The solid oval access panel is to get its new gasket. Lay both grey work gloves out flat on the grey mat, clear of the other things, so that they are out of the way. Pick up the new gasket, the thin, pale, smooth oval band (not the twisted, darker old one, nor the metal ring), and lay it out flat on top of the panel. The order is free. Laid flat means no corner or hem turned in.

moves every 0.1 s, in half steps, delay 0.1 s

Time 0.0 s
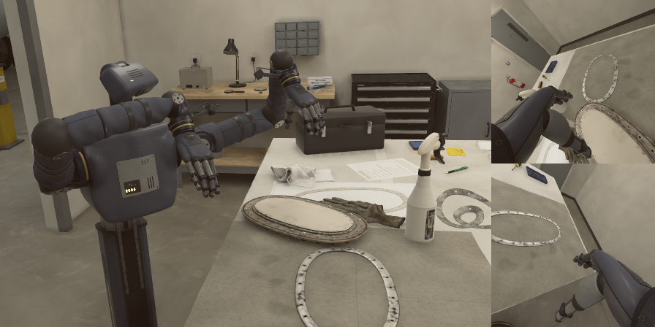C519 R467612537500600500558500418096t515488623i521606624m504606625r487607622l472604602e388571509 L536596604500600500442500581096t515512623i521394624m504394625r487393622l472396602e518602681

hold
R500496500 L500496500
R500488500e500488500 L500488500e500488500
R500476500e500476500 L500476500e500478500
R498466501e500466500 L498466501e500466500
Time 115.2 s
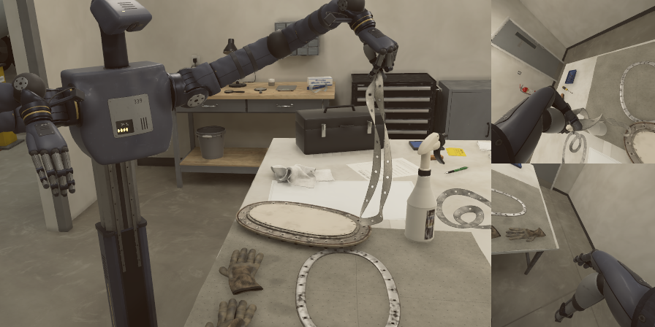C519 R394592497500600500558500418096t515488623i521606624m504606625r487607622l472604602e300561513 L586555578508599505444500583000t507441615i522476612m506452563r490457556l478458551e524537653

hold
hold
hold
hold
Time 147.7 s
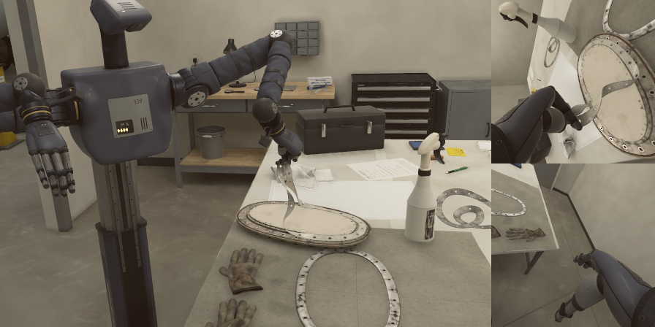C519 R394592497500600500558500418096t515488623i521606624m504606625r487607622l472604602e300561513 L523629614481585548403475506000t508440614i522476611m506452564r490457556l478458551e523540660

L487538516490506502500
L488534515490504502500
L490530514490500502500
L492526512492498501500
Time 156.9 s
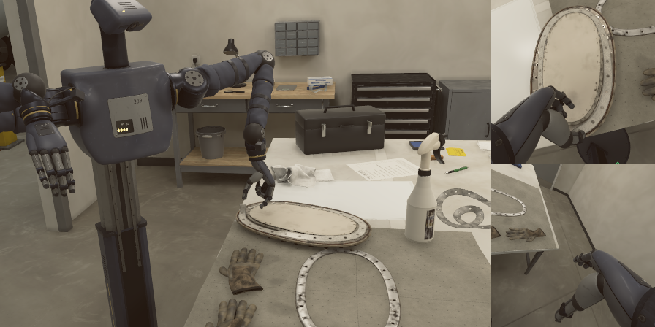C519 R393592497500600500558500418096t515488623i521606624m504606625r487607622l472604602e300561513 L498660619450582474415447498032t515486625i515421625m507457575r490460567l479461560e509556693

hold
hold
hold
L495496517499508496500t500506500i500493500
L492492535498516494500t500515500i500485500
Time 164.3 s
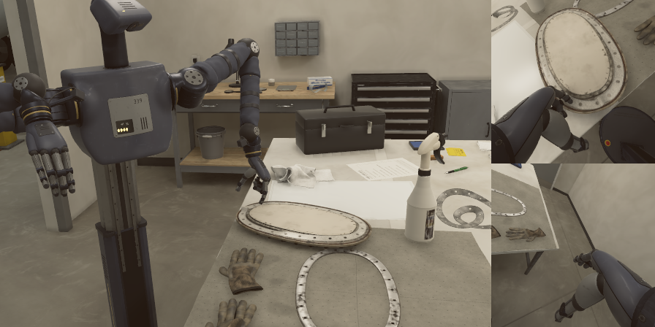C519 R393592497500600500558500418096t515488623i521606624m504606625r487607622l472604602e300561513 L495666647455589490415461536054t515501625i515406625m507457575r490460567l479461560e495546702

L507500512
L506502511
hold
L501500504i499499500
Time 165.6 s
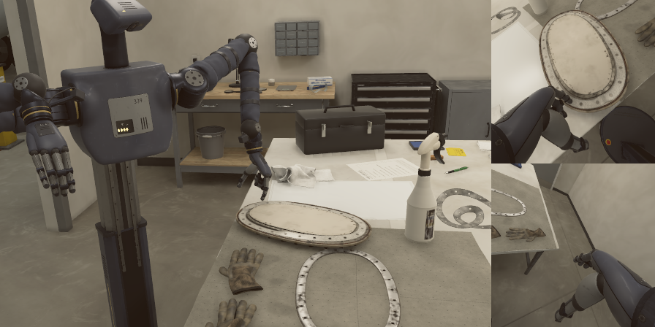C519 R394592497500600500558500418096t515488623i521606624m504606625r487607622l472604602e300561513 L496662648455589490415461536055t515501625i515405626m507457575r490460567l479461560e493540701

L486484486
L496494495
hold
hold
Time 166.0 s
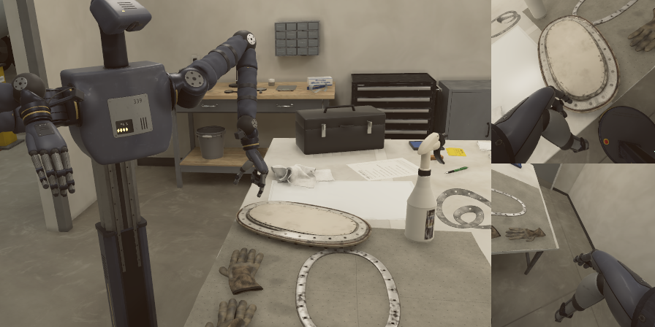C519 R393592497500600500558500418096t515488623i521606624m504606625r487607622l472604602e300561513 L493659645455589490415461536055t515501625i515405626m507457575r490460567l479461560e493539701

L482502485496512501500
L461504470493524505500
L453506464491528505500
L457510465493526505500
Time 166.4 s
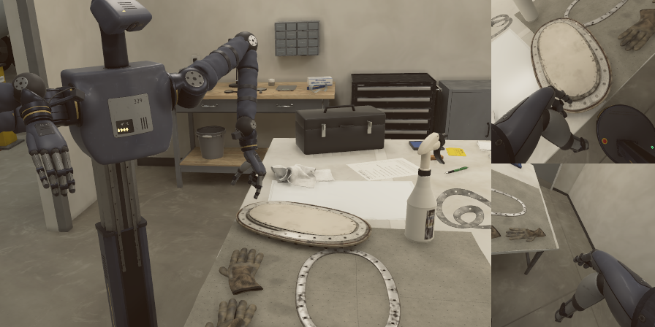C519 R393592497500600500558500418096t515488623i521606624m504606625r487607622l472604602e300561513 L488659641452588493421461547055t515501625i515405626m507457575r490460567l479461560e496542700

L472520476494516502500
L486530490496508501500
L495528498
L500518500
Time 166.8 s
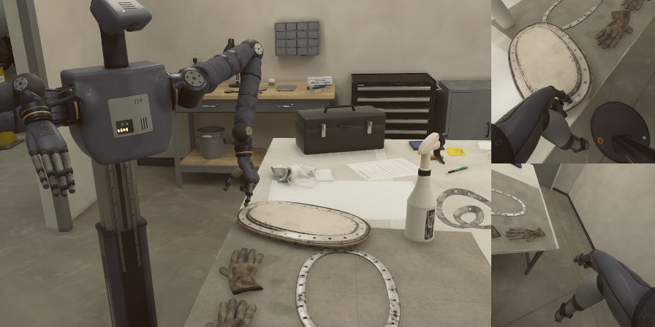C519 R394592497500600500558500418096t515488623i521606624m504606625r487607622l472604602e300561513 L483664637450587495427461556055t515501625i515405626m507457575r490460567l479461560e500549700

L501510502
L500506500
hold
hold
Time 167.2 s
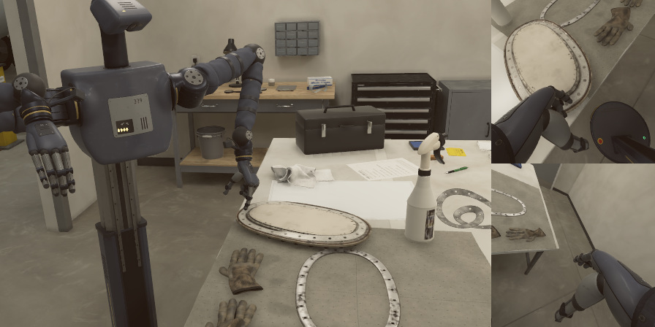C519 R393592497500600500558500418096t515488623i521606624m504606625r487607622l472604602e300561513 L483666637450587495427462557055t515501625i515406626m507457575r490460567l479461560e500551700

Li501500500
hold
L500502500
hold
L498494501i500499499
L498484501
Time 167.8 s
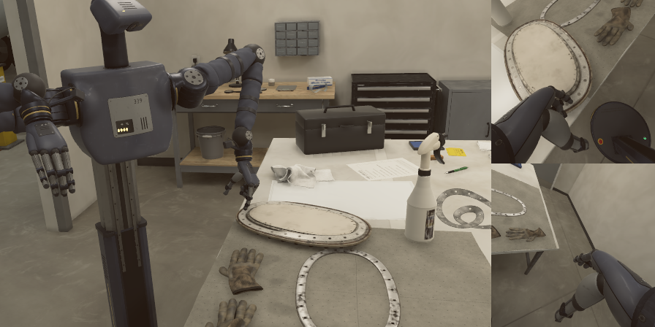C519 R393592497500600500558500418096t515488623i521606624m504606625r487607622l472604602e300561513 L483666637451587495427462556054t515501625i516406626m507457575r490460567l479461560e500550700

L500472500
L500466500i499500500
L499476498
hold
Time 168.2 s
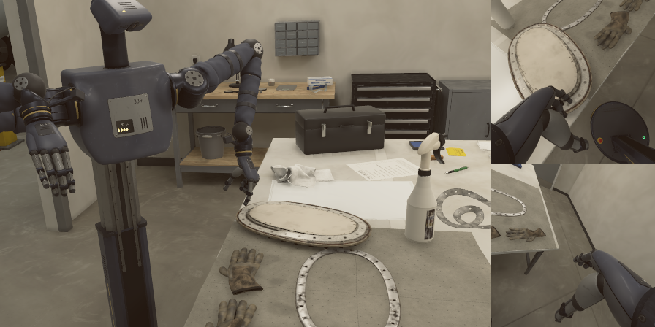C519 R394592497500600500558500418096t515488623i521606624m504606625r487607622l472604602e300561513 L483660637450587495427461556055t515501625i515405625m507457575r490460567l479461560e498544699

L500500500
hold
hold
hold
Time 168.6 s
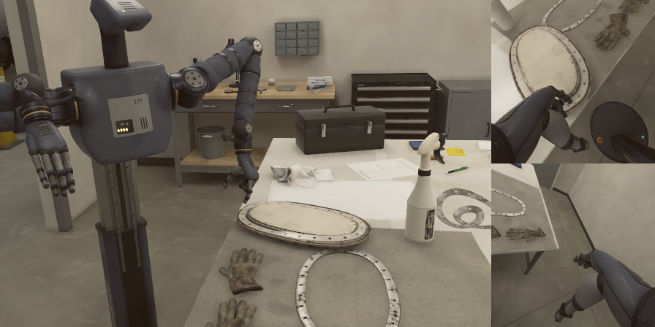C519 R394592497500600500558500418096t515488623i521606624m504606625r487607622l472604602e300561513 L483660637450587495427461556055t515501625i515406625m507457575r490460567l479461560e498544699

L521480509t500508500i500492500
L544458520t500511499i500489499
L562446528
L574442532i501496499
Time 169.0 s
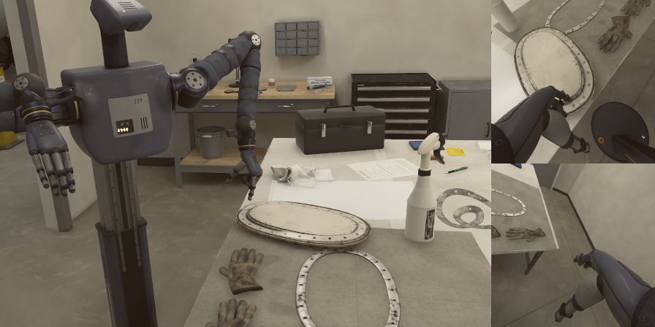C519 R393592497500600500558500418096t515488623i521606624m504606625r487607622l472604602e300561513 L489654640450587495427461556068t515510624i515396624m507457575r490460567l479461560e496531695

L581444534501498497500
L583448535500498496500t500501500
L585450539500496494500e483450466
L585452541501494491500
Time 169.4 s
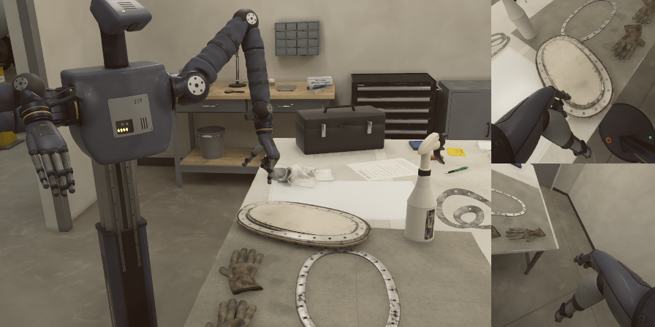C519 R394592496500600500558500418096t515488623i521606624m504606625r487607622l472604602e300561513 L507642647452588495425463555072t515512623i515394624m507457575r490460567l479461560e494516683

L584454542502494489500
L584454542502494489500
L585454541502494489500
L585454539502496489500
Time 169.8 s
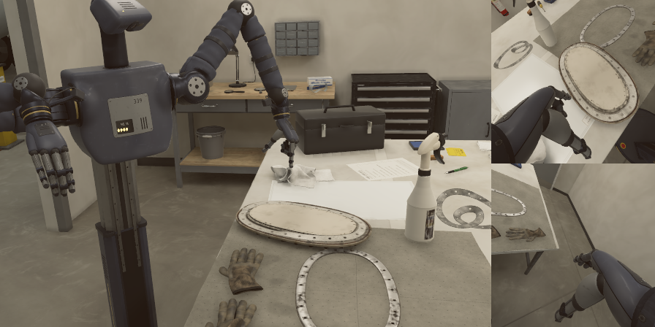C519 R393592497500600500558500418096t515488623i521606624m504606625r487607622l472604602e300561513 L525632657460591494420468551072t515512623i515394624m507457575r490460567l479461560e492510679

L582456538500496489500
L578458537501494491500
L567464533502494493500
L554472525502496493500
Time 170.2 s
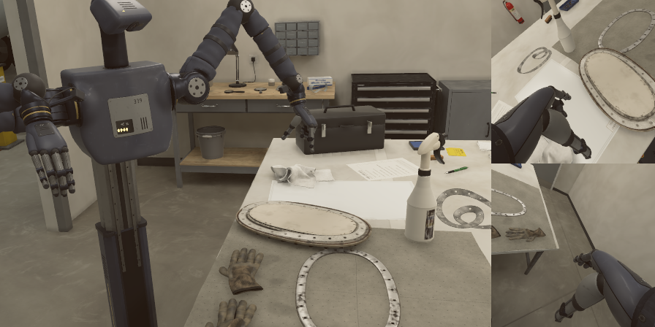C519 R394592497500600500558500418096t515488623i521606624m504606625r487607622l472604602e300561513 L543622665467594494416473548072t515512623i515394624m507457575r490460567l479461560e493508676

L528484513
L508494505
hold
hold
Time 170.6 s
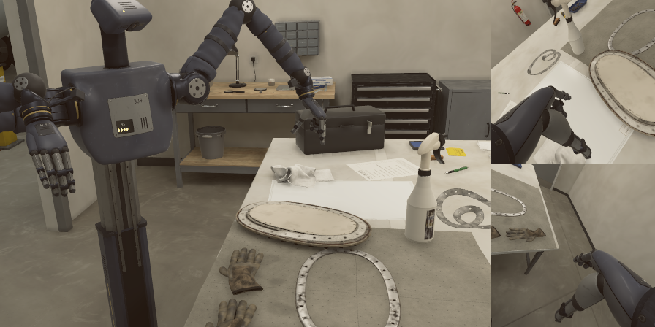C519 R394592497500600500558500418096t515488623i521606624m504606625r487607622l472604602e300561513 L549619668469595494415475547072t515512623i515394624m507457575r490460567l479461560e493509676

hold
hold
hold
hold
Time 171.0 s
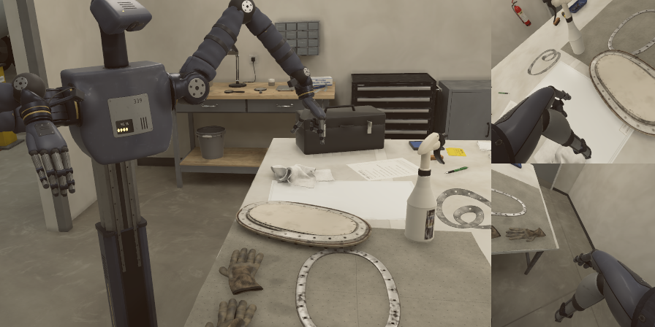C519 R394592497500600500558500418096t515488623i521606624m504606625r487607622l472604602e300561513 L549619668469595494415475547072t515512623i515394624m507457575r490460567l479461560e493509676

hold
hold
hold
hold
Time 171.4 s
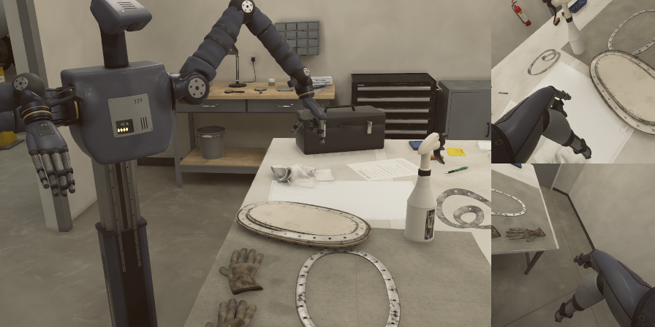C519 R393592497500600500558500418096t515488623i521606624m504606625r487607622l472604602e300561513 L548619668469595494415475547072t515512623i515394624m507457575r490460567l479461560e493509676

done
